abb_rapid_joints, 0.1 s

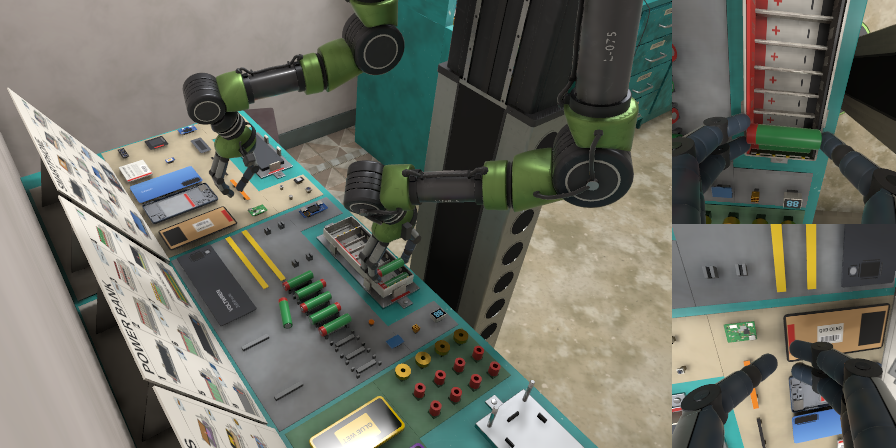R joints 18 -12 96 -11 -113 -20, 322 -314 892, 14 -1 -99, 99 1 14, 11, tips 0 -15 145, 12 14 146, -12 14 147. L joints -51 -19 94 30 -101 50, 159 40 859, 0 1 -100, -100 0 0, 60, tips 0 39 145, 12 -38 146, -12 -38 147. Torso joints 833. Base. Camera 695 623 1670, -42 -61 -67, -83 56 2
T_ROB_R: MoveAbsJ [17.9,-12.2,95.6,-11.0,-113.2,-20.0], vmax, fine, tool0;
T_ROB_R: g_MoveTo 11.1;
T_ROB_R: Set_thumb [0.0,-14.6,144.8];
T_ROB_R: Set_index [11.5,13.5,146.2];
T_ROB_R: Set_middle [-11.5,13.6,146.6];
T_ROB_L: MoveAbsJ [-50.7,-19.0,93.9,30.2,-101.1,49.8], vmax, fine, tool0;
T_ROB_L: g_MoveTo 60.0;
T_ROB_L: Set_thumb [0.0,39.0,145.2];
T_ROB_L: Set_index [11.5,-38.2,146.5];
T_ROB_L: Set_middle [-11.5,-38.0,146.9];
Set_torso [832.7];
Set_base [0.0,0.0,0.0];

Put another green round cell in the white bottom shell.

T_ROB_R: g_MoveTo 11.0;
T_ROB_R: Set_thumb [0.0,-14.7,144.8];
T_ROB_R: Set_index [11.5,13.7,146.2];
T_ROB_R: Set_middle [-11.5,12.8,146.4];
T_ROB_L: MoveAbsJ [-50.6,-18.7,92.7,30.4,-100.3,49.2], vmax, fine, tool0;
T_ROB_L: g_MoveTo 45.5;
T_ROB_L: Set_thumb [0.0,34.2,144.7];
T_ROB_L: Set_index [11.5,-33.5,146.3];
T_ROB_L: Set_middle [-11.5,-34.6,146.6];
Set_base [0.1,0.0,0.0];
